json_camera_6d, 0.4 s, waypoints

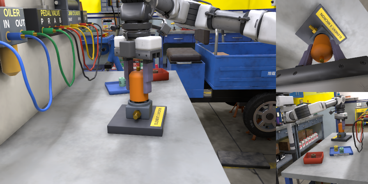R 1 -14 625, 3 96 29, 76 17 -63, 46. Camera 266, -2 -96 -29
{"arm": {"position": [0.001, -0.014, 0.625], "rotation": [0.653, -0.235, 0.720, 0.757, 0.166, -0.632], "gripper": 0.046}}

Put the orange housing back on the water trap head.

{"arm": {"position": [0.002, -0.007, 0.627], "rotation": [0.653, -0.235, 0.720, 0.757, 0.167, -0.632], "gripper": 0.032}}
